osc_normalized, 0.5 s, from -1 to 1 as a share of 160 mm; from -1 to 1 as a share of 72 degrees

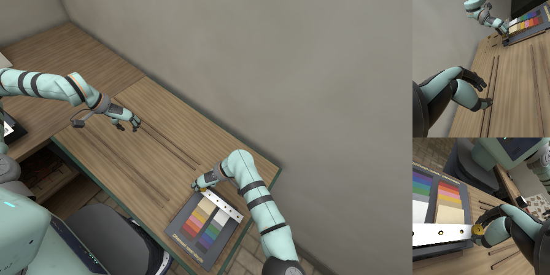R 436 -129 920, 0 0 -100, -76 65 -1, 20, tips 12 24 104, 20 56 105, 6 56 104. L 403 199 1021, 0 0 -100, -71 71 0, 25, tips 13 -21 104, 20 -58 105, 5 -58 105. Base. Camera 242 -193 1599, 47 24 -85, 61 -79 11

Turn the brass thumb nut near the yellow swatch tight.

[-0.003, -0.009, -0.006, -0.002, 0.000, -0.753, 0.91, 0.006, 0.035, -0.013, 0.001, -0.010, -0.001, -0.005, -0.014, 0.000, -0.003, -0.004, 0.002, 0.000, 0.000, 0.000, 0.38, 0.000, 0.000, 0.000, 0.000, 0.000, 0.000, 0.000, 0.000, 0.000, 0.000, 0.000, 0.000]
